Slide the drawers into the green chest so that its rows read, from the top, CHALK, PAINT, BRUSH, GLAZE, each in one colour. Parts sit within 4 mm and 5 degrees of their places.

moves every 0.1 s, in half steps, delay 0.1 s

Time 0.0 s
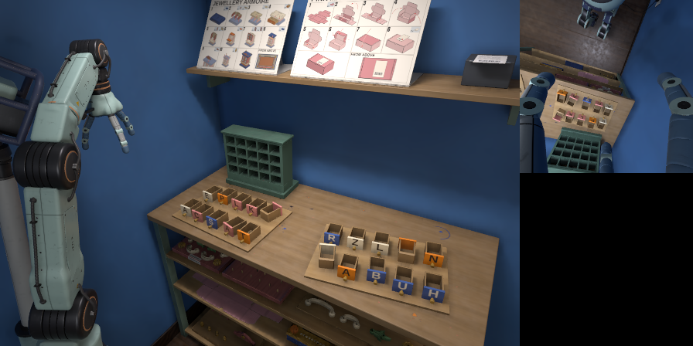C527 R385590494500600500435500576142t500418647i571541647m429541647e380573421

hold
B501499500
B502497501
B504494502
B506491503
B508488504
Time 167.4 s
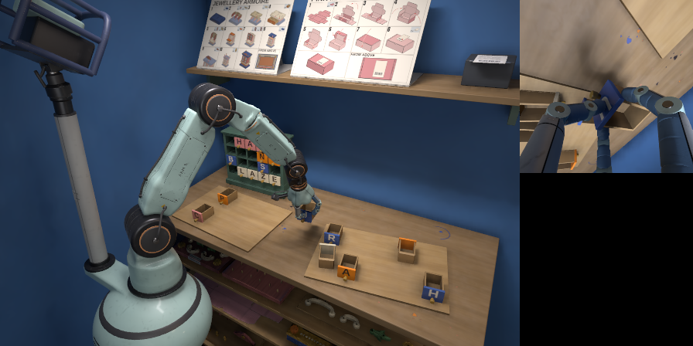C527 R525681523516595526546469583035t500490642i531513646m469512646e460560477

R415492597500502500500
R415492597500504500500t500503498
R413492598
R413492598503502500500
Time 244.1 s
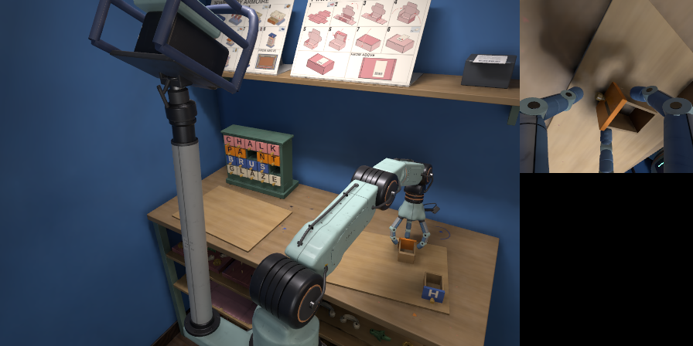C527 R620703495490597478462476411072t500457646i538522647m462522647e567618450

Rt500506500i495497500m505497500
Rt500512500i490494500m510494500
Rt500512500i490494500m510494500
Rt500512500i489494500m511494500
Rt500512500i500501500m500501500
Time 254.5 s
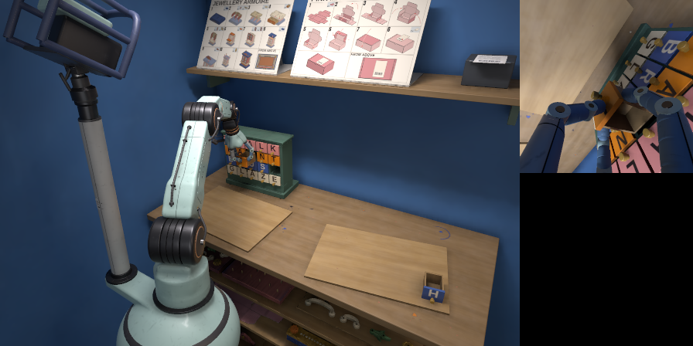C527 R473662604515596522554474580035t500490642i531513646m469512646e451584507

R515500524
R511500515i475496491
R504500505
hold
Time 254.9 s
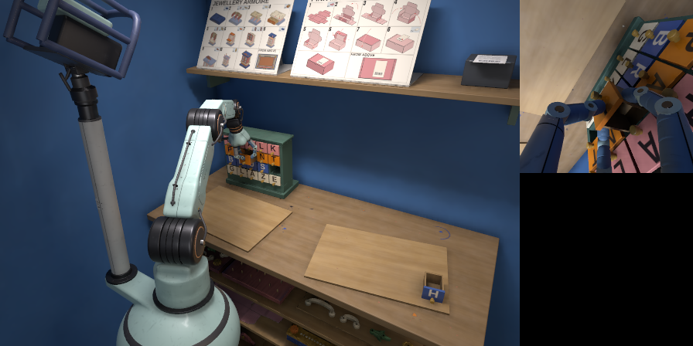C527 R476663608515596522554473580035t500490642i531513646m469512646e452588510

hold
Rt500501500i481496494m517494495
Ri493499499m507499499
Rt500499500i501501500m499501500
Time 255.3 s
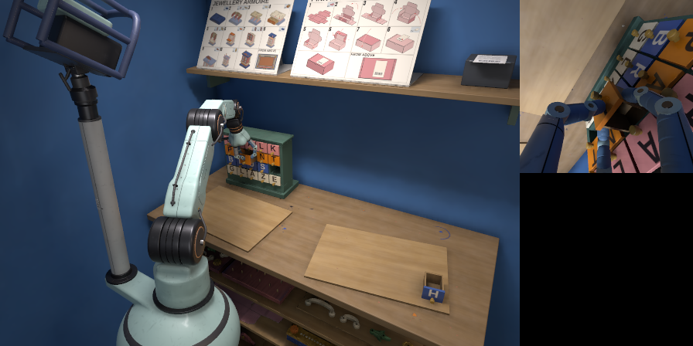C527 R475663608516596522554473580036t500490642i531513646m468512646e452588510

Rt500497500i503502500m498503500
Rt500495500i504503500m496503500
Rt500473504i513510500m487511500
Rt500472504i511510500m489511500
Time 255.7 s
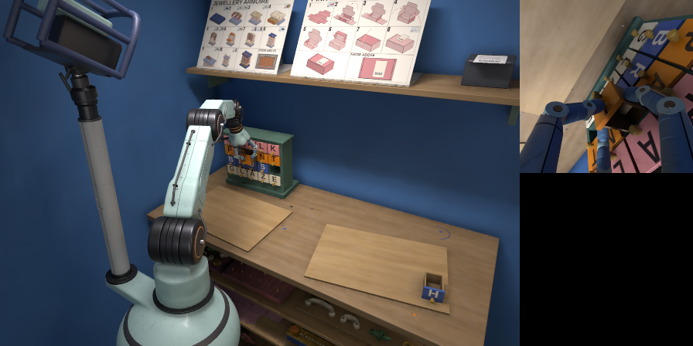C527 R475662608516596522554473580044t500486642i534516646m465514646e452588510

Rt500476503i505506500m495507500
Ri497500500m503501500
Ri495498500m506499500
R499500498t500498500
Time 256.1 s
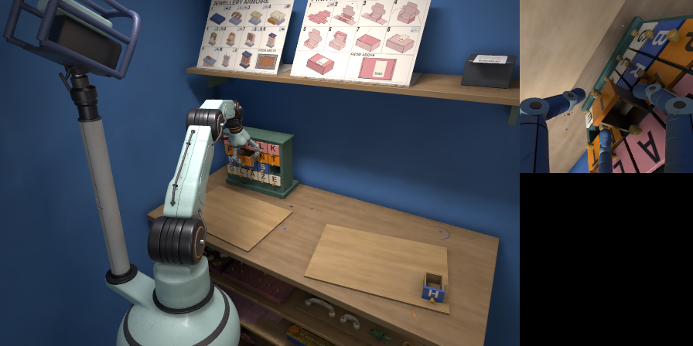C527 R475662608516596522554473580074t500458646i541523647m459523646e452588510

R495500489
R488500479i499500500
R480500470
R478500466
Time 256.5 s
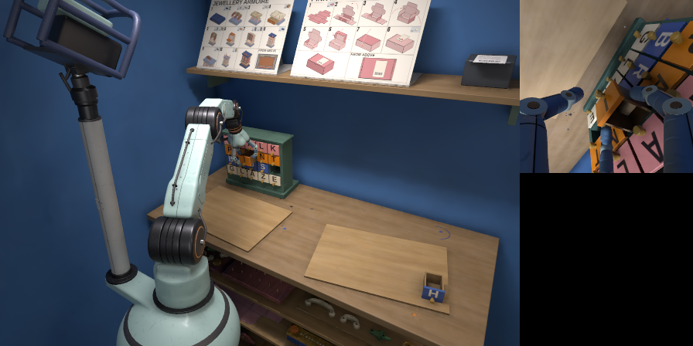C527 R474663605516596522554473580071t500457646i538522647m462522646e451583507

R491506464503504498500
R507512463508506494500
R524518465513508493500
R534516475513508493500
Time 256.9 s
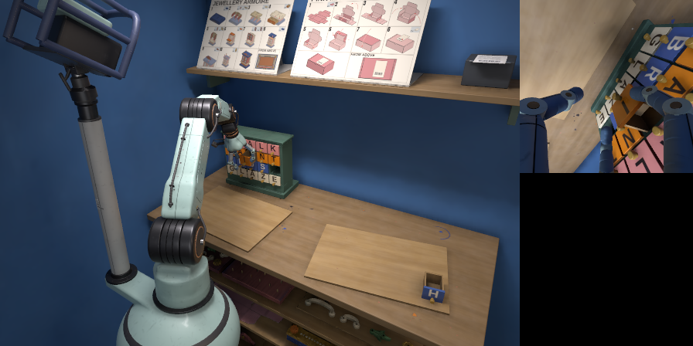C527 R473664597519595526555468577071t500457646i538522647m462522646e450574500

R533504501508504494500
R526492526
R524494537
R523500538
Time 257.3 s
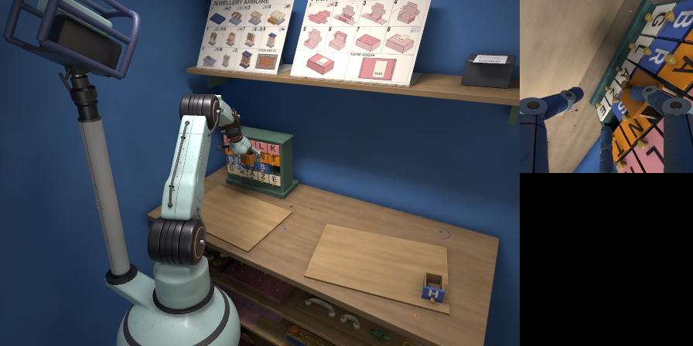C527 R480665599523593530556462574071t500457646i538522647m462522646e452576501

R522504534
R518502529
R512500523
R508500514
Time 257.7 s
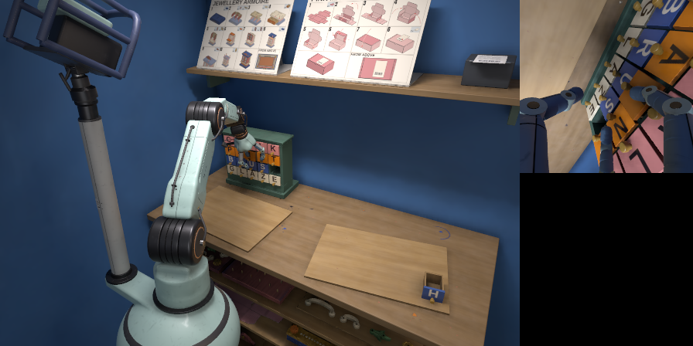C527 R484665606523593530556463574071t500457646i538522647m462522646e454583506

R505502506
hold
Ri500502500
Ri500503500
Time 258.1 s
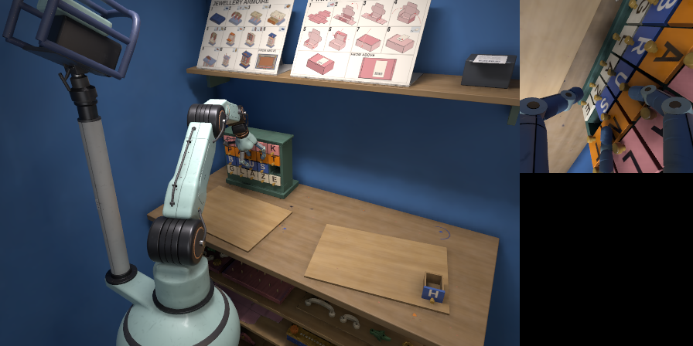C527 R484665607523593530556462574070t500457646i538520646m462522646e454583506

R499500498
R492500486i500504500
R484502467
R493502436i500501500
R513504409i500499500
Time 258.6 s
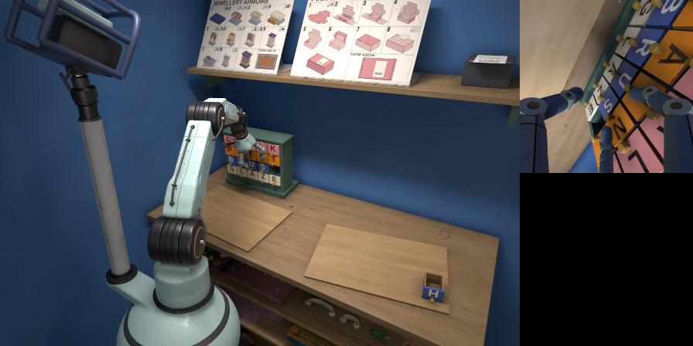C527 R483666602523593530556462574071t500457646i537523646m462522646e453576501

R541508396498498501500
R562510395498496501500
R575512399498496501500
R579512401497496502500
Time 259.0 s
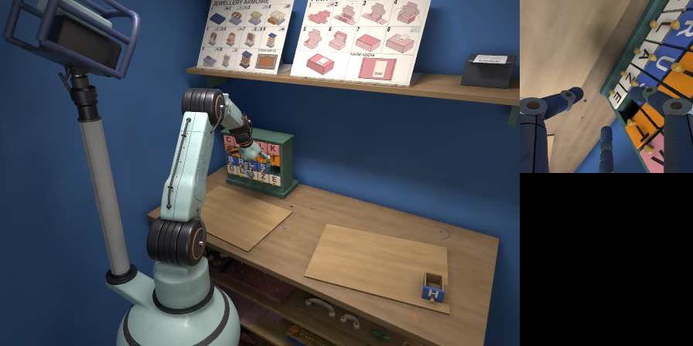C527 R492667580522593531555462575071t500457646i538522646m462522646e458565488

R580512402
R583512403497498500500
R583510403497496500500
R583510403
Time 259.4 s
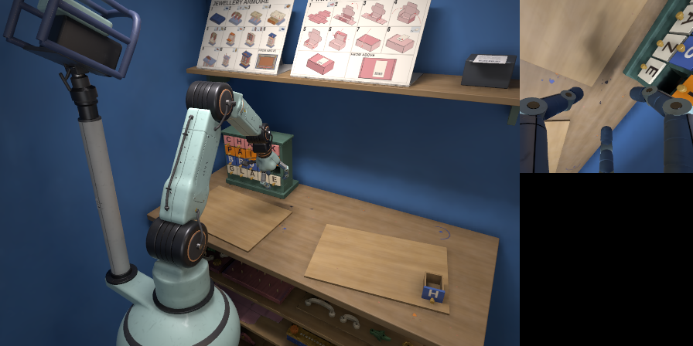C527 R509670558520593530553464577071t500457646i538522646m462522646e465560477

R583512403497496500500
R583512403497496500500
R581512404497496500500
R583514403
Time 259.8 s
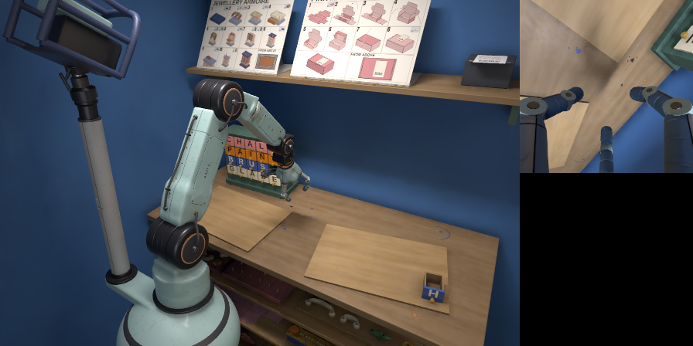C527 R527672537519594530551465578071t500457646i538522646m462522646e472558469

R583512403497496500500
R581512404
R581512404497496500500
R581514404497496500500
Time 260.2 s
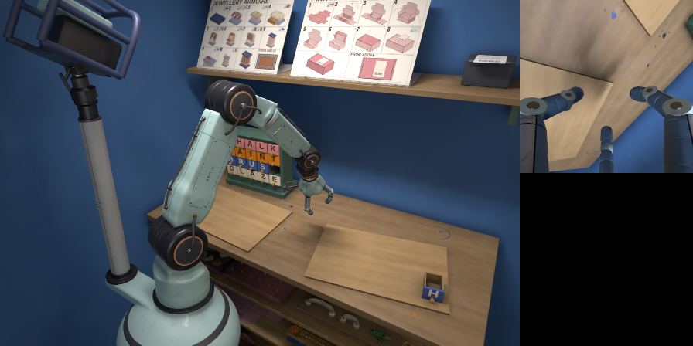C527 R545675516518594530549465580071t500457646i538522646m462522646e480559462

R581512404497496500500
R580514402498496501500
R581512404
R581512404497496500500
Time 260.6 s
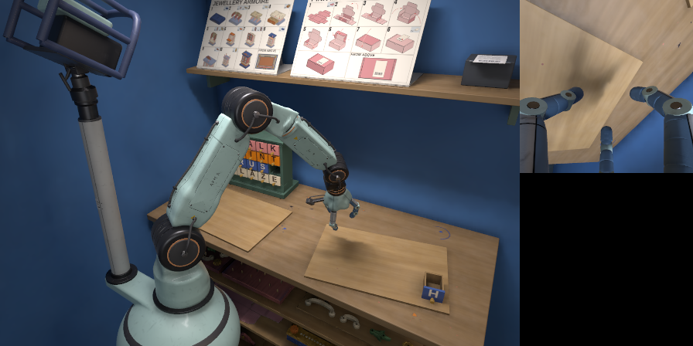C527 R562678495516594530547466582071t500457646i538522646m462522646e491564455

R581512404
R579514405497498500500
R583514403497496500500
R581512404
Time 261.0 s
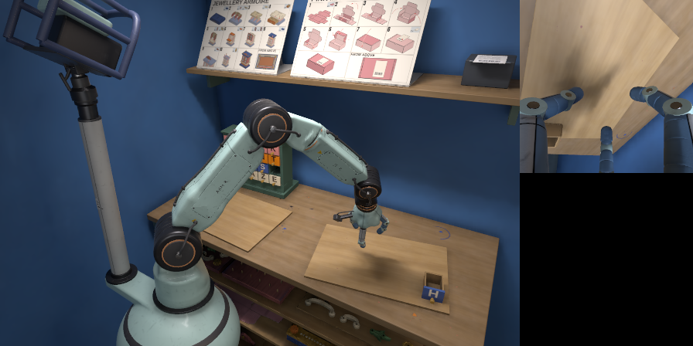C527 R580680474515595529544468584071t500457646i538522646m462522646e503571446

R581512404499498498500
R579512405499496498500
R581516404498496501500
R579518405498496501500
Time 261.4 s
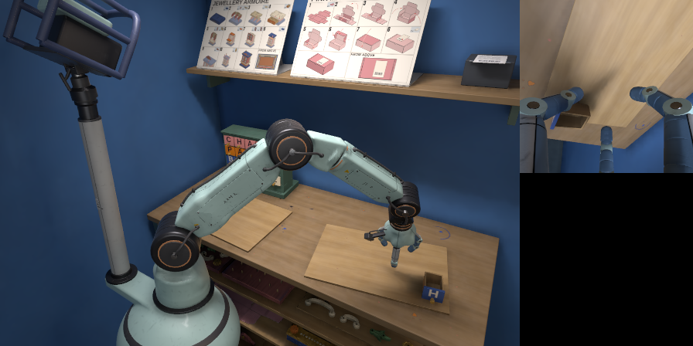C527 R597683454514595529542468585071t500457646i538522646m462522646e515584435

R573522413
R562526425499498498500
R541528451
R521526478
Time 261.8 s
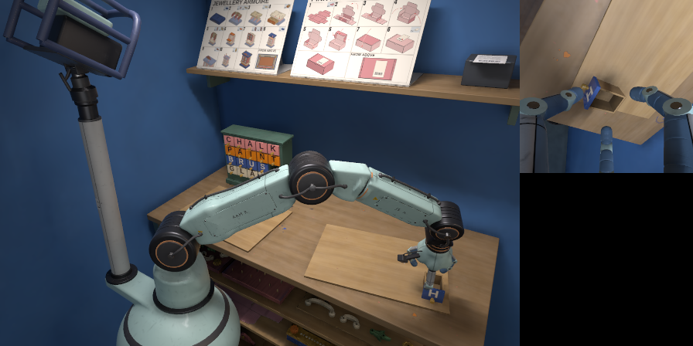C527 R612688436512595528540469586071t500457646i538522646m462522646e523601426

R508516494
hold
hold
hold
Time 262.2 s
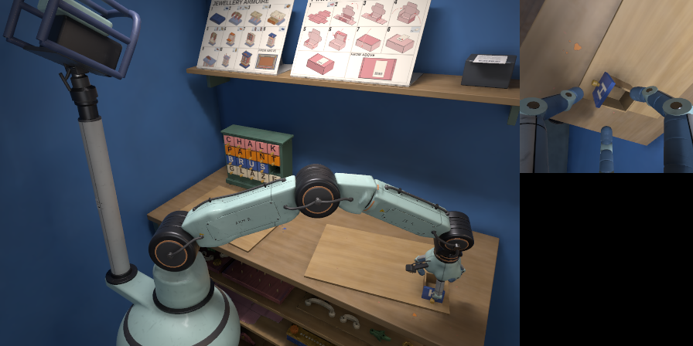C527 R613691434512595528540469586071t500457646i538522646m462522646e524603426

R502518503499500498500
R506538505
R505548504
R501546502
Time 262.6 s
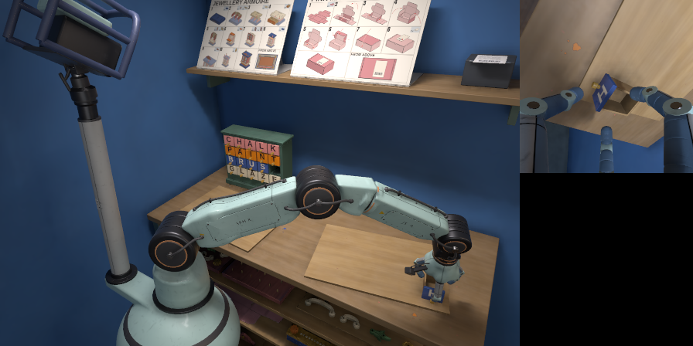C527 R614696435513595528540469586071t500457646i538522646m462522646e526607426

R500536500
R500524500
R500514500
hold
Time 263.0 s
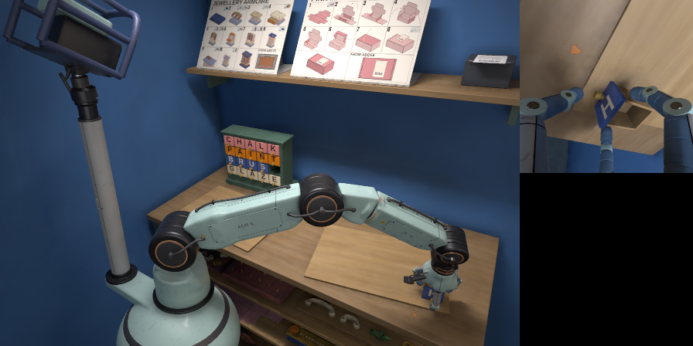C527 R614703435513595528540469586071t500457646i538522646m462522646e527610426

hold
Rt500505500i495497500m505497500
Rt500511500i490494500m510494500
Rt500511500i490494500m510494500
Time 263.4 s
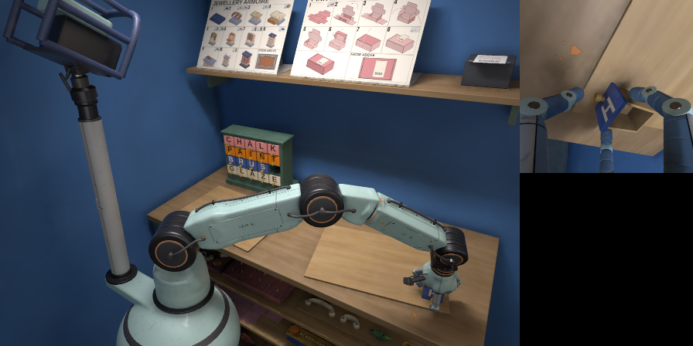C527 R614703435513595528540469586062t500461646i534520646m466520646e527610426

Rt500511500i490494500m510494500
Rt500511501i501501500m499501500
Rt500511500
Rt500512500
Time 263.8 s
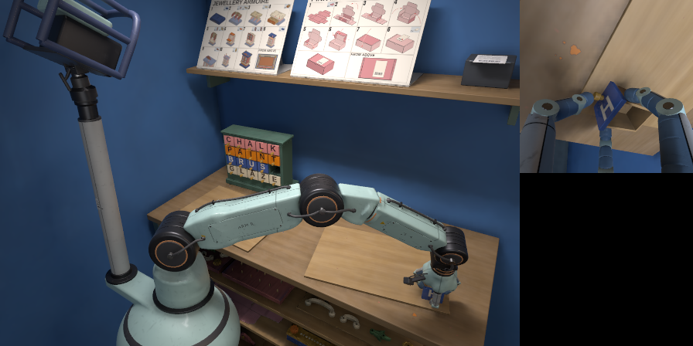C527 R614703435513595528540469586051t500476647i533518647m467518647e527610426

Rt500512500
Rt500507500i498499499m502500499
Rt500500498i492496498m508496498
Rt500503496i485492496m515492496
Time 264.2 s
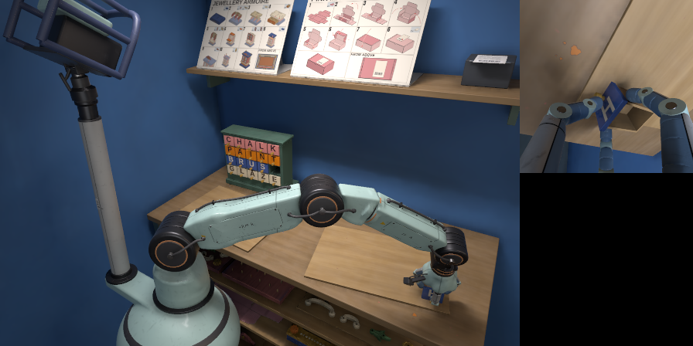C527 R614703435513595528540469586044t500486646i533518646m467518646e527610426

Rt500509493i478488492m521488492
Rm521490492
Rm521492493
Rt500504498
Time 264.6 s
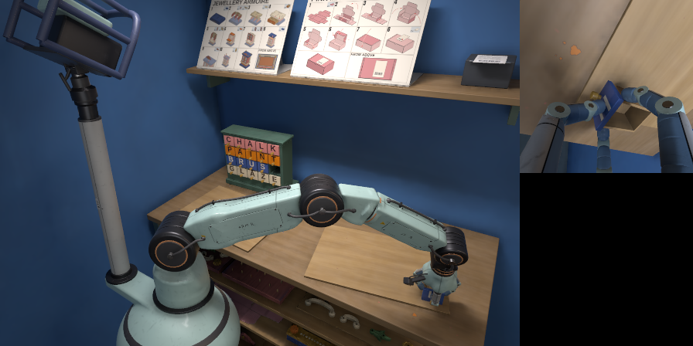C527 R614703435513595528540469586035t500490642i531513645m469512645e527610426

hold
Ri479494493m521494493
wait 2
R500480500
R497458502
R481438519
R463432541
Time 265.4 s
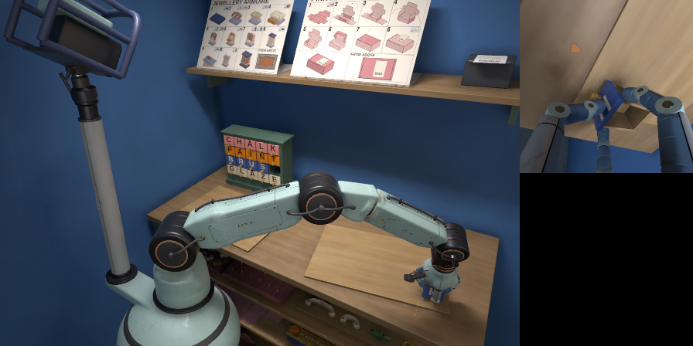C527 R613698435513595528540469586035t500490642i531513646m469512645e524603427

R441442568m521495493
R420462588500502500500
R413476595500504500500
R412484596
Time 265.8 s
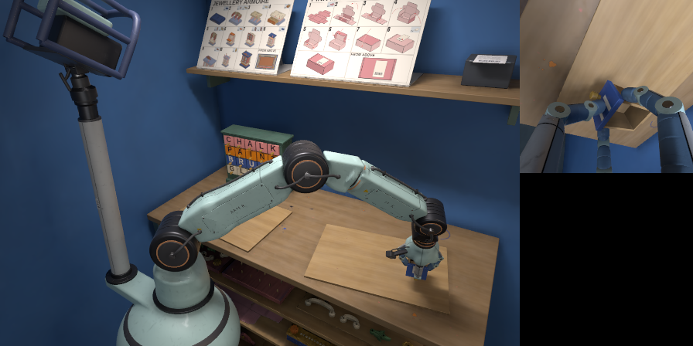C527 R599687451515595527541469586035t500490642i531513646m469513645e514583437

R412490596501502502500
R412492596501504502500i478495493
R412492596
R412490596500504503500
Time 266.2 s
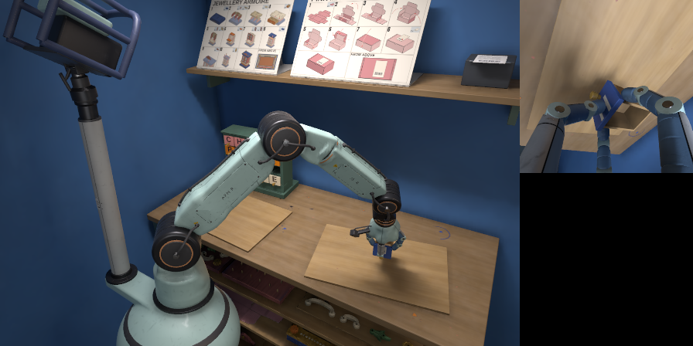C527 R580685472515595527543469585035t500490642i531513646m469513645e502571448

R411490599
R411490599500502500500
R412492596500502500500
R412490596501504502500
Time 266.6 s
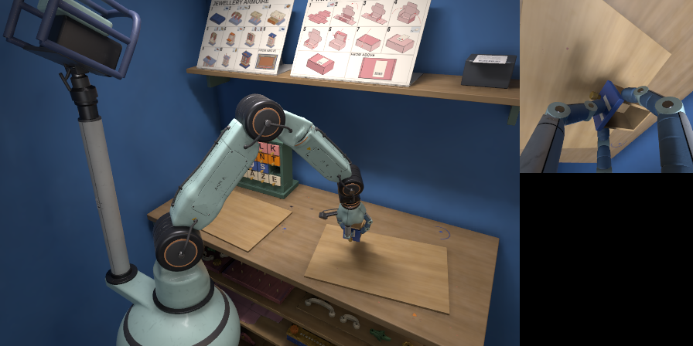C527 R561683493516595526545469584035t500490642i531513646m469513645e490564458

R415490597
R411492599501502502500
R412492596501504502500m522495493
R410490597
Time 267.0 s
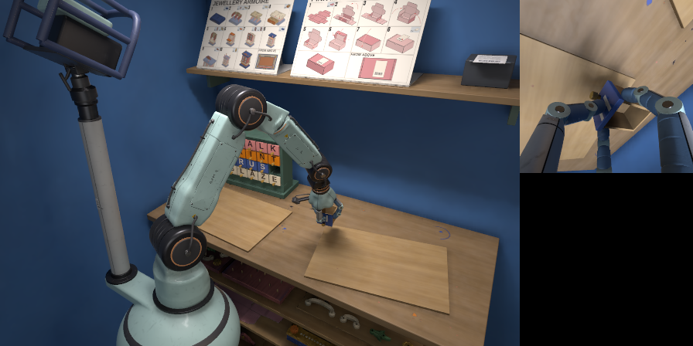C527 R542681514516595526547470583035t500490642i531513646m469513645e479560466

R411490599502502499500
R413492598502504499500
R412492596501504502500i478495493
R410490597m522496493
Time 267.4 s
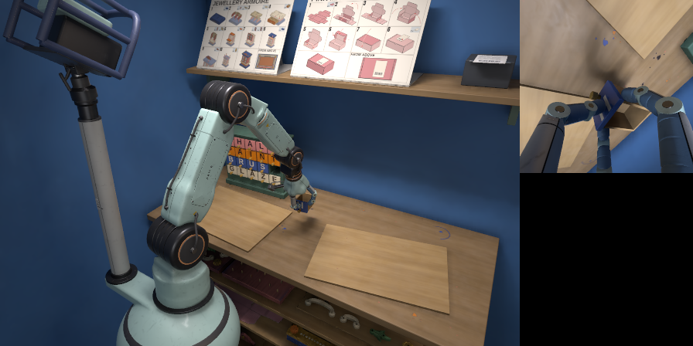C527 R523679535518595525549469581035t500490642i531513646m469513645e470560474

R411492599501504502500t500503498
R411492599
R414492602501504502500
R424492602
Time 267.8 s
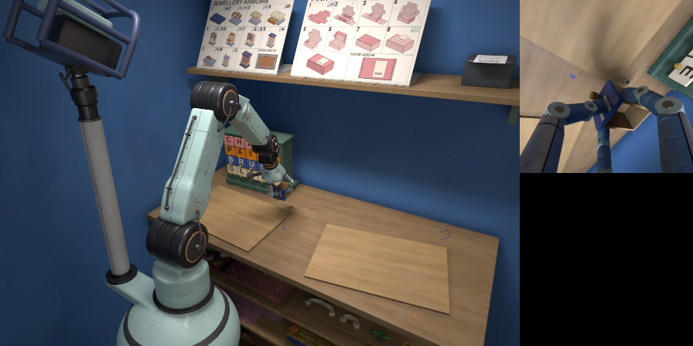C527 R504677557518595524551470580035t500490642i531513646m469513645e463563483

R442494607503502500500i478496493
R464494600503502500500
R491496573501502502500t500503499
R509498543
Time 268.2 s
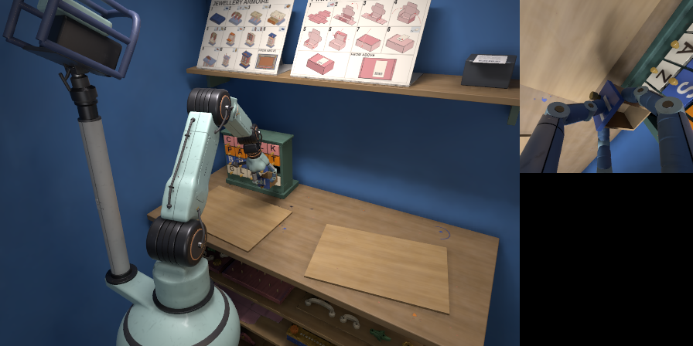C527 R493676579519595524553469579035t500490641i531513646m469513645e460571494

R511500519
Ri477496493
R502500499502500499500
hold
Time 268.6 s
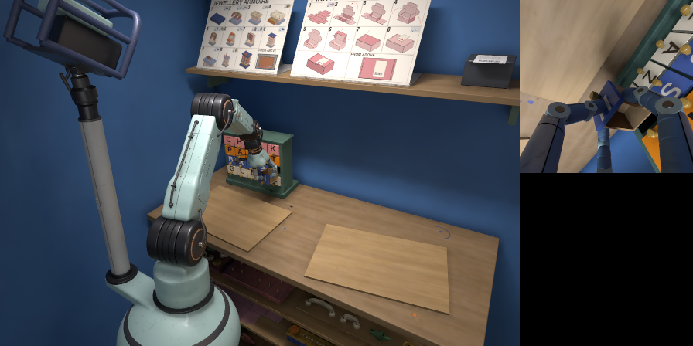C527 R495676582518595525553470579036t500490642i531513646m469513645e461573496

hold
R507500510502500499500
R513498518505498496500
R518500524
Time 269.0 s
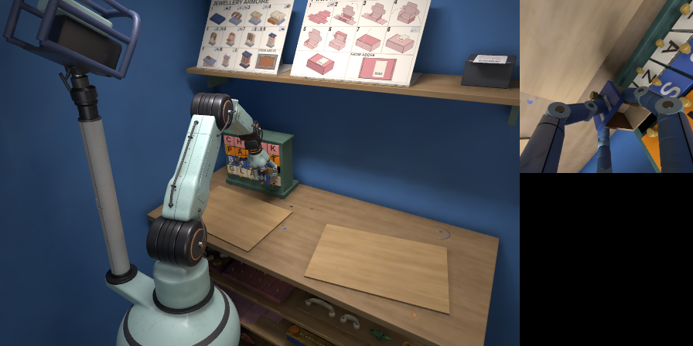C527 R496676584519595526553468579035t500490642i531513646m469513645e461574496

R518500529
R520500530
R517500527
R511500515i477495492
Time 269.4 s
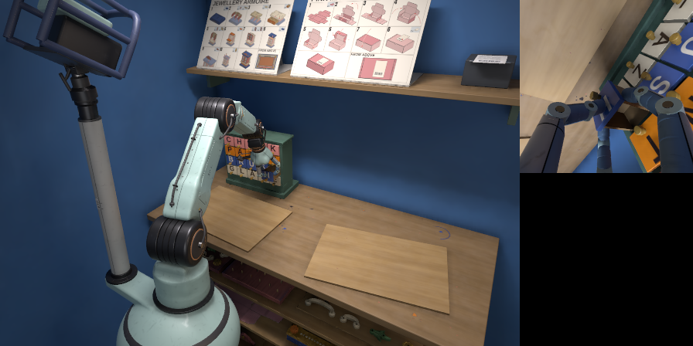C527 R500676590520594527552467579035t500490642i531513646m469513645e463579500

hold
hold
hold
Rt500502499i484494495m516495495
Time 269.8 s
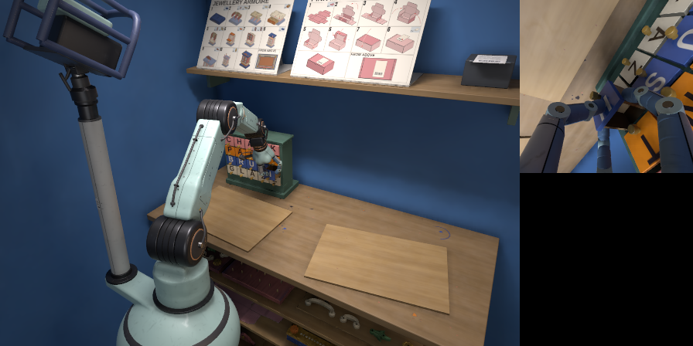C527 R501676591520594527552467579035t500490642i531513646m469513645e463579500

Rt500501500i494499499m506499499
Rt500499500i501501500m499501500
Rt500497500i502502500m497502500
Rt500495500i504503500m496503500
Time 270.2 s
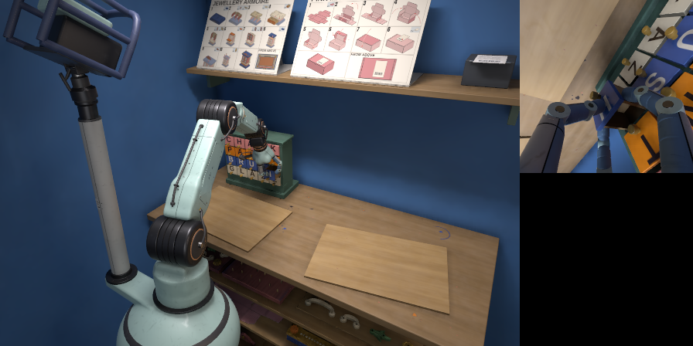C527 R501676591520594527552467579038t500489642i533514646m467514646e463579500

Rt500472503i513511500m487510500
Rt500471504i511510501m489510501
Ri505507500m495507500
Rt500490501i497501500m503501500
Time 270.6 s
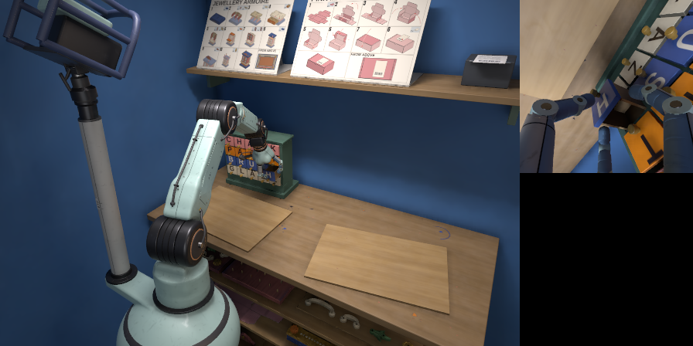C527 R501676591520594527552467579073t500464646i543523647m457522646e463579500

Rt500496501i495499500m506498500
R499500498i496499500
R493500490
R488500479t500499500m501500500
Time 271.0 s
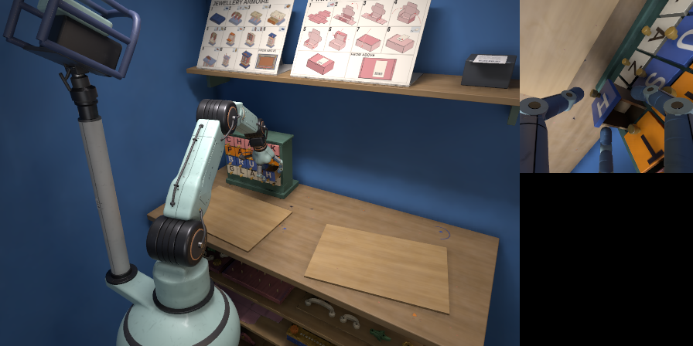C527 R501676590520594527552467579072t500457647i539522647m462522646e463578500

R482500471
R481500467
R491504464500502500500
R507510463503506500500
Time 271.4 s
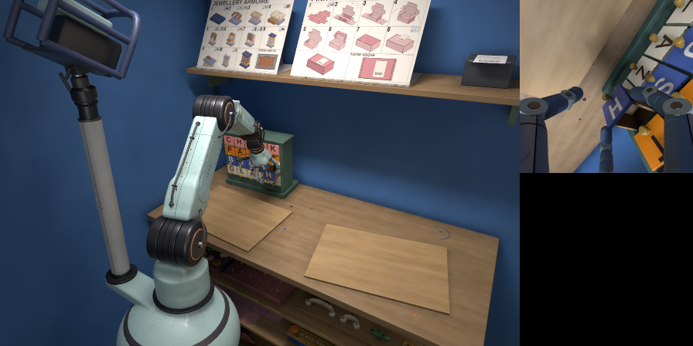C527 R497676584520594527552466578072t500456647i538522646m462522646e461573496

R525516467504508499500
R535516477506508498500
R533506501
R528494524
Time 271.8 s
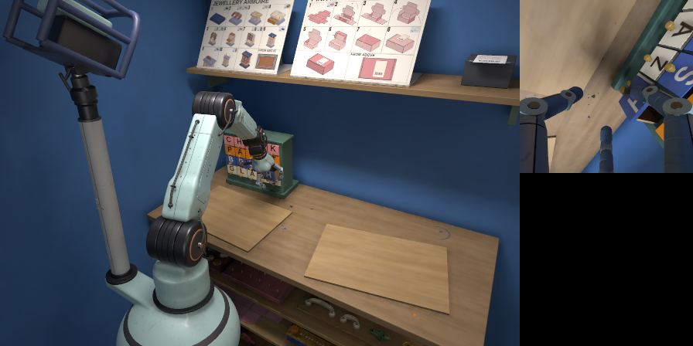C527 R503679578522593530556463574072t500456647i538522646m462522646e464572494

R523494535
R521500536
R519502533
R516502528
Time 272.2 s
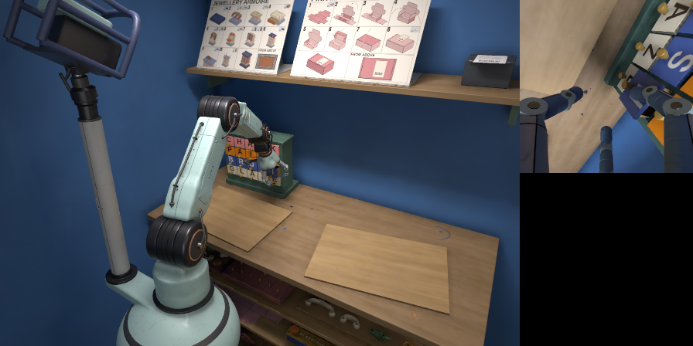C527 R508678586522593529556464574071t500456647i538522646m462522646e466578498

R512502521
R509502513
R505500506
hold
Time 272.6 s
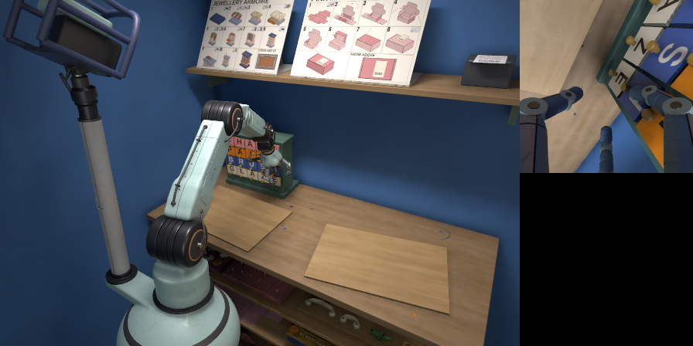C527 R510678589522593529556463574070t500456647i538519646m462522646e467580500

hold
R488500484i500504500
R475500462
R451496429
